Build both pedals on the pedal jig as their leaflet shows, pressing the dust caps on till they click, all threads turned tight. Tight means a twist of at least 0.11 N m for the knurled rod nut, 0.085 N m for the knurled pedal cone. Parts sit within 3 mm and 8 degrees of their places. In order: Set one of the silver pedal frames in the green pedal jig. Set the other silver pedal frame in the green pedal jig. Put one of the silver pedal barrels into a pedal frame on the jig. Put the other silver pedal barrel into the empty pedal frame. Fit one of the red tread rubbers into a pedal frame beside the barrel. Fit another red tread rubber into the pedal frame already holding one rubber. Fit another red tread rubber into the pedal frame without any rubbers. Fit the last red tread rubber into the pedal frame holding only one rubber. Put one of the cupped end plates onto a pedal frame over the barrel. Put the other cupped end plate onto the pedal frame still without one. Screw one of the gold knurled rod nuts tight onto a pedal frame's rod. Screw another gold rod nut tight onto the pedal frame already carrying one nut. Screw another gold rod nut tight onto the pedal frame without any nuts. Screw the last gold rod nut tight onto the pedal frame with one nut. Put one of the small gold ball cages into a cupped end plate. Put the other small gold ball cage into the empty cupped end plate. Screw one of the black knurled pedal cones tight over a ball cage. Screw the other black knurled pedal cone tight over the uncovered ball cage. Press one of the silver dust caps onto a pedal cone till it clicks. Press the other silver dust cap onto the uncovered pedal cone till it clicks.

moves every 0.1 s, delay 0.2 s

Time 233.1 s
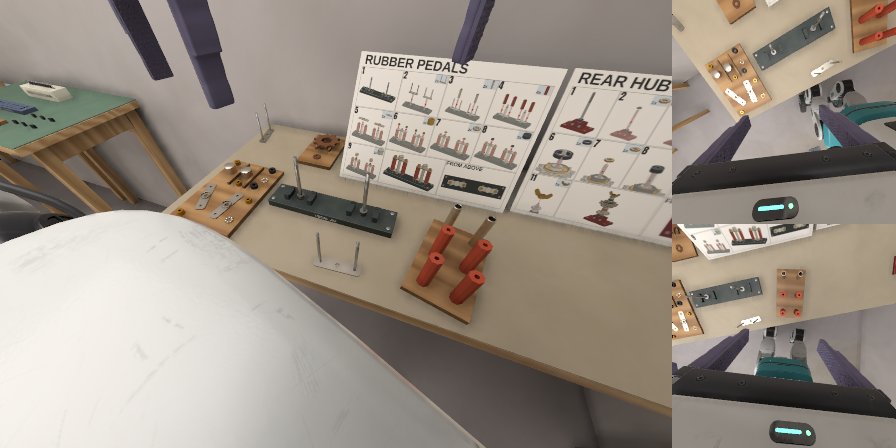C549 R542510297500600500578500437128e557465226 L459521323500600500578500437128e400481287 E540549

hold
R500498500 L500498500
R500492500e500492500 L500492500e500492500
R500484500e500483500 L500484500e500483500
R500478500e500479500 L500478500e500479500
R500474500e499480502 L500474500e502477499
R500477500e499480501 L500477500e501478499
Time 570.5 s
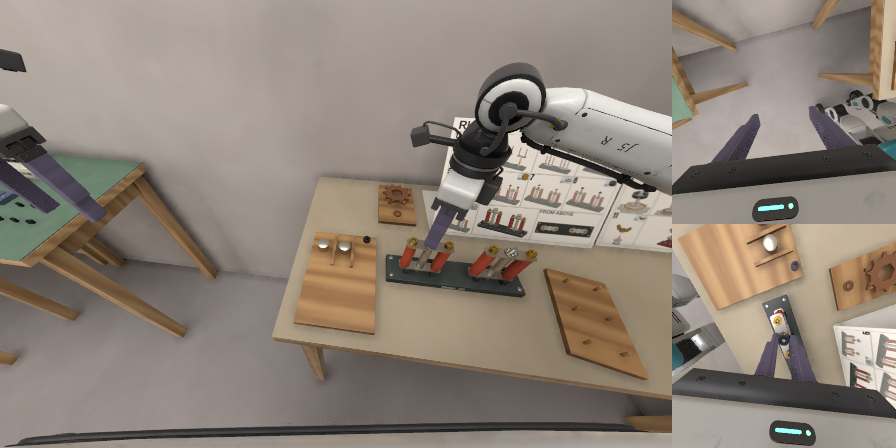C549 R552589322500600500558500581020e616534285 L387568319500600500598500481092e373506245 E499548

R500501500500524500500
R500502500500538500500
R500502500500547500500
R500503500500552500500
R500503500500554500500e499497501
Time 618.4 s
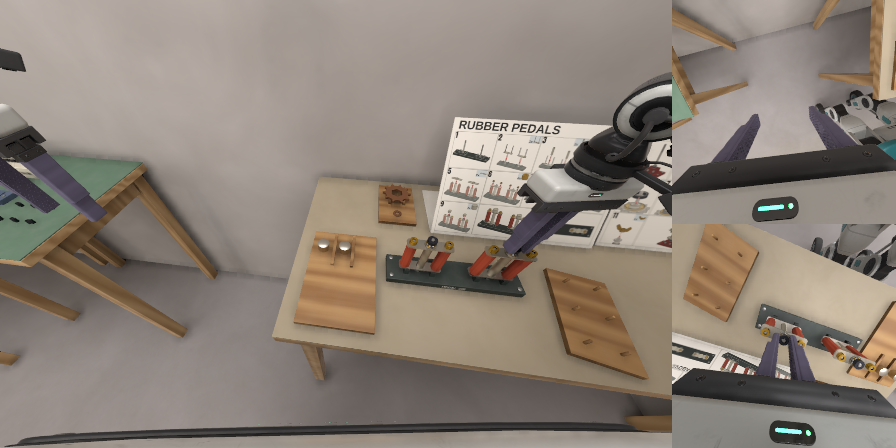C549 R592589317500600500400500503018e636533257 L387568319500600500598500481092e373506245 E499548

R500503500500553500500
R500503500500553500500
R500502500500553500500
R500502500500553500500
R500502500500552500500
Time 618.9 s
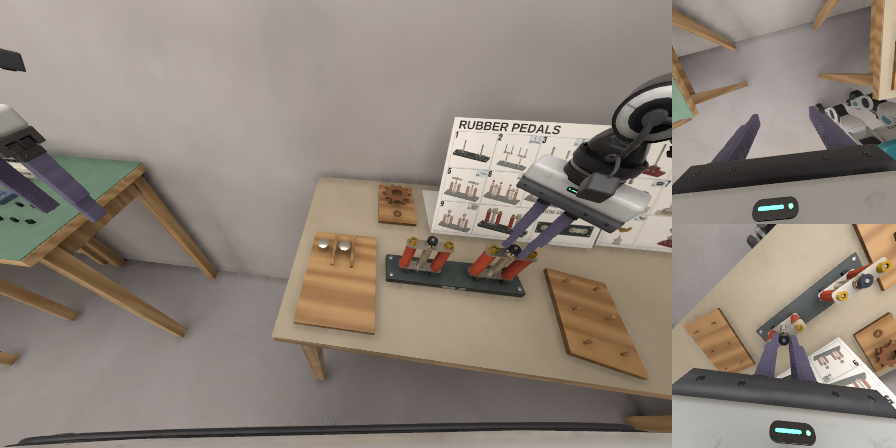C549 R592590317500600501449500586020e636532257 L387568319500600500598500481092e373506245 E499548

R500501500500552501500e500497500 Le500500500
R500501500500552501500
R500501501500546500500
R500501501500537500500
R500500501500521500500
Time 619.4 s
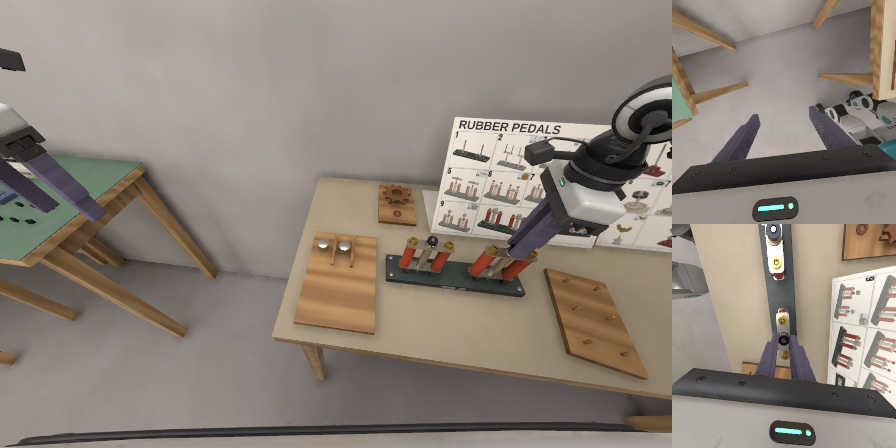C549 R592590317500600500543500590019e636532257 L387568319500600500598500481092e373506245 E499548

R500500501500508500500
hold
hold
R501500500500501500523
hold
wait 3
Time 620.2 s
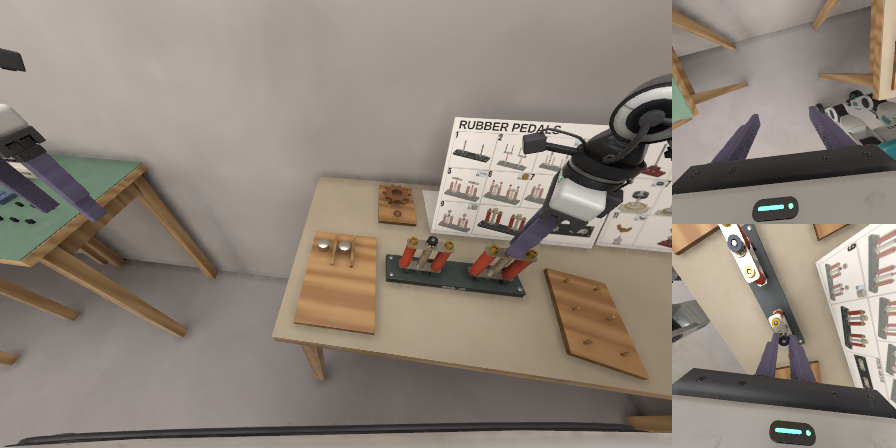C549 R592590317500600500565500576019e636532257 L387568319500600500598500481092e373506245 E499548

hold
R499498500
R499488500500499500500
R497476501500496500500
R489469502500485500500
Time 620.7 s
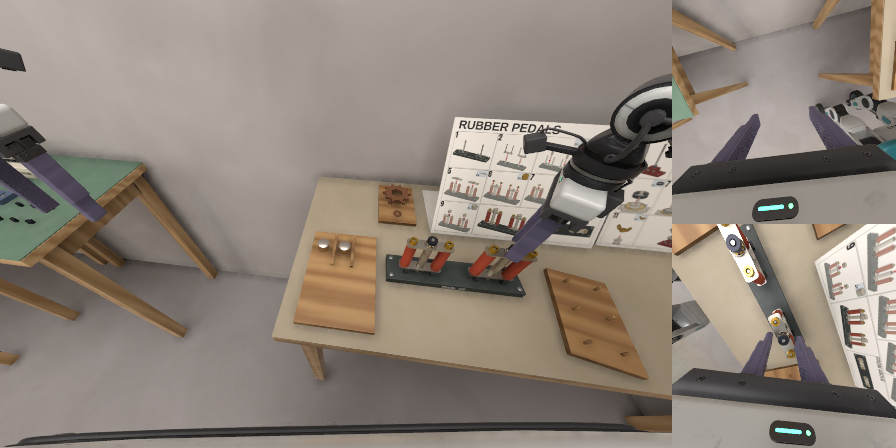C549 R592590317500600500566500575042e636532257 L387568319500600500598500481092e373506245 E499548

R479468505500473500500
R465476508500462500500e484489530
R455487510500454500500e480489534
R451497511500452500500
R449505511500452500500
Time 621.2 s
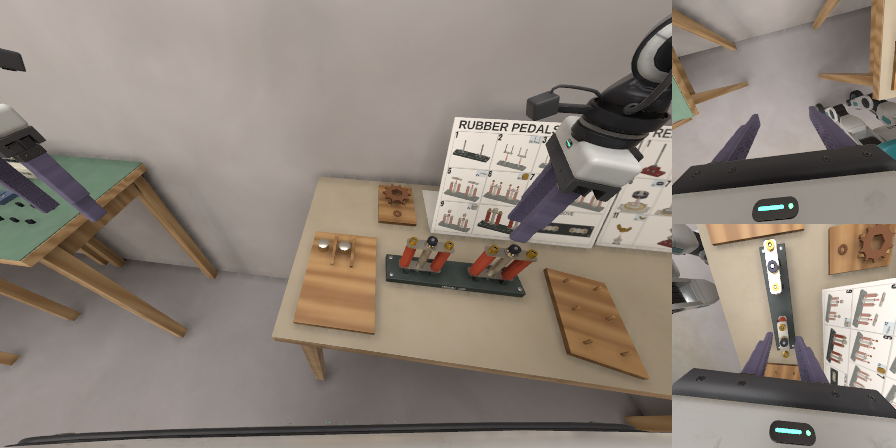C549 R580574320500600500522500597042e629527270 L387567319500600500598500481092e373506245 E499548

R450510511500451500500
R451513512500451500500
R452515511500451500500
R453516511500451501500
R454518511501451501500
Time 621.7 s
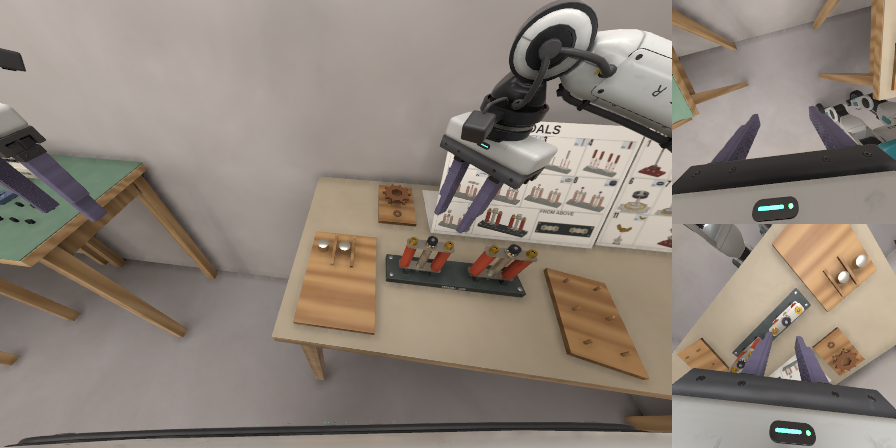C549 R555578325501600500441501581042e615528286 L387568319500600500598500481092e373506245 E499548

R454519510501451501500
R454520510500452501500
R455521511500452500500e462506517
R455522511501451500500e461504515
R455522511501451501500
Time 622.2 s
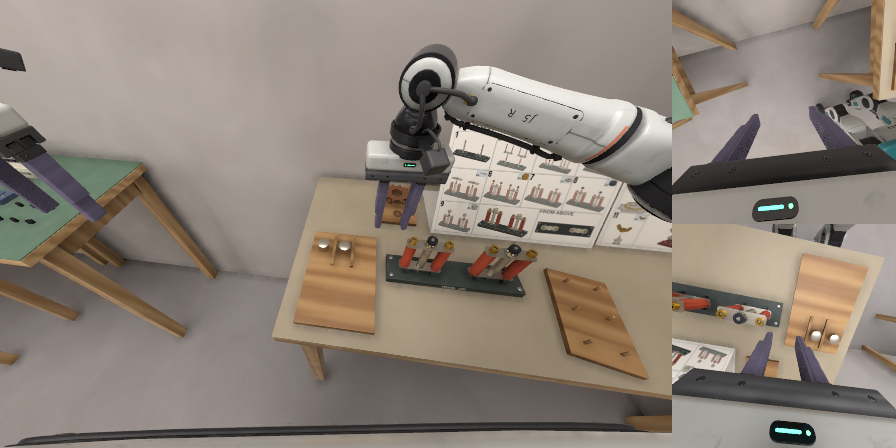C549 R526589331500600499400500491042e590533301 L387568319500600500598500481092e373506245 E499548

R455524511500451501500
R456524511500452501500
R462522509501460501500
R471519507501469501500
R482517504501482501500
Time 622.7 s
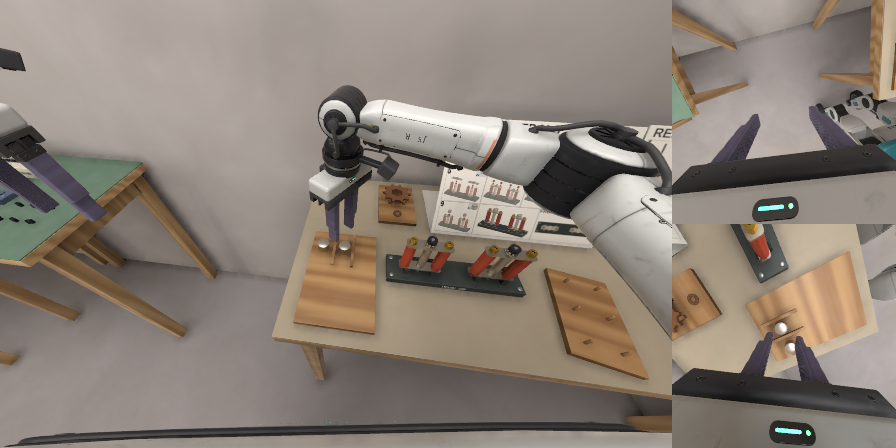C549 R503601336501600499441499419042e570536305 L387567319500600500598500481092e373506245 E499548

R492514503501493500500
R498508502
R500504500
hold
hold
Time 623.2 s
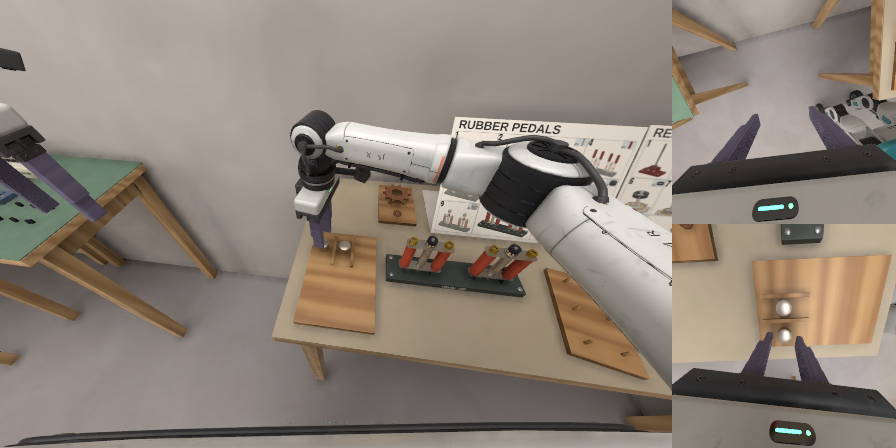C549 R494609338501600500469500405042e561540305 L387567319500600500598500481092e373506245 E499548

hold
R499504500
R499508499
R500511499
R500511500
